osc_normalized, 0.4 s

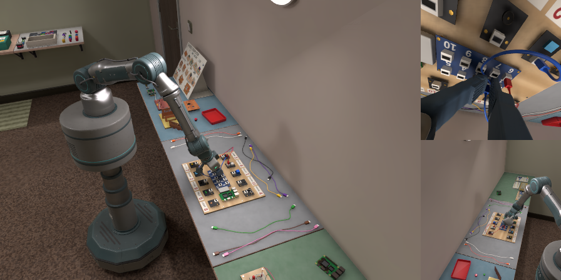R 303 -581 35, 47 2 -89, 20 97 12, 8. Base. Camera -499 -1428 1063, 54 60 -58, 73 -68 -3

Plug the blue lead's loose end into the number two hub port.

[-0.004, 0.004, 0.029, 0.000, 0.000, 0.000, 0.90, 0.000, 0.000, 0.000]
